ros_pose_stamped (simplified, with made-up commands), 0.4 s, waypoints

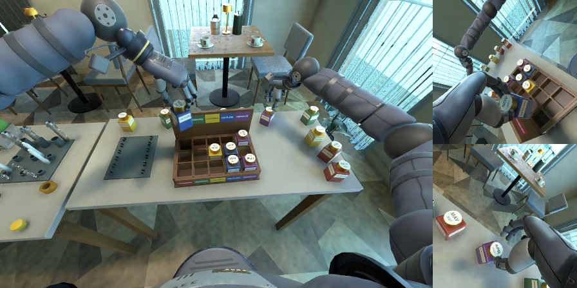R 688 -295 117, 0 0 -100, 100 5 0, 42, tips 14 18 124, 24 75 125, 6 75 125, -10 41 66, -21 39 59. L 513 67 267, 13 -2 -99, 18 98 0, 29, tips 14 -25 124, 23 -69 126, 6 -69 126, -10 -42 56, -22 -42 51. Base. Head -5 51. Camera 126 -6 552, 63 -5 -77, -9 -100 0
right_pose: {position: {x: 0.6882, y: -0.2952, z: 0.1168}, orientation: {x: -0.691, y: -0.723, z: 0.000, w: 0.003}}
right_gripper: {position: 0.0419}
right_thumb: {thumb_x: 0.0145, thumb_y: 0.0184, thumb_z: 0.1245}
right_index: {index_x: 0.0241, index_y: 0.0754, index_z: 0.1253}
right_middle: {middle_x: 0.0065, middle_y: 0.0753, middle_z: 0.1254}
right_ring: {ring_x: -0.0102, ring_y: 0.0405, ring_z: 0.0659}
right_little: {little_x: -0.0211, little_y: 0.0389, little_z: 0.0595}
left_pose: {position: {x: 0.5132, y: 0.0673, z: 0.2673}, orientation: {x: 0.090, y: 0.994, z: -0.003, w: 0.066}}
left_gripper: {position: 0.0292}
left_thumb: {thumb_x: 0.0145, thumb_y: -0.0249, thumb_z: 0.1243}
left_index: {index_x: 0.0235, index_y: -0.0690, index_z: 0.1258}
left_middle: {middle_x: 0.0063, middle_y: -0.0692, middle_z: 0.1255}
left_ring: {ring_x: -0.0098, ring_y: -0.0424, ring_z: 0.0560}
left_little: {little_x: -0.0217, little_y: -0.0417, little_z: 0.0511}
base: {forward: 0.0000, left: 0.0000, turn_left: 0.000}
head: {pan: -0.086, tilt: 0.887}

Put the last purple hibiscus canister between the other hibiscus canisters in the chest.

right_pose: {position: {x: 0.6881, y: -0.2943, z: 0.1165}, orientation: {x: -0.691, y: -0.723, z: -0.001, w: 0.001}}
right_gripper: {position: 0.0417}
right_thumb: {thumb_x: 0.0146, thumb_y: 0.0183, thumb_z: 0.1245}
right_index: {index_x: 0.0240, index_y: 0.0754, index_z: 0.1253}
right_middle: {middle_x: 0.0065, middle_y: 0.0749, middle_z: 0.1253}
right_ring: {ring_x: -0.0103, ring_y: 0.0406, ring_z: 0.0658}
right_little: {little_x: -0.0207, little_y: 0.0388, little_z: 0.0595}
left_pose: {position: {x: 0.5293, y: -0.0606, z: 0.2174}, orientation: {x: 0.262, y: 0.963, z: -0.020, w: 0.066}}
left_gripper: {position: 0.0147}
left_thumb: {thumb_x: 0.0151, thumb_y: -0.0369, thumb_z: 0.1214}
left_index: {index_x: 0.0225, index_y: -0.0624, index_z: 0.1244}
left_middle: {middle_x: 0.0062, middle_y: -0.0634, middle_z: 0.1237}
left_ring: {ring_x: -0.0101, ring_y: -0.0418, ring_z: 0.0561}
left_little: {little_x: -0.0213, little_y: -0.0417, little_z: 0.0510}
head: {pan: -0.084, tilt: 0.885}
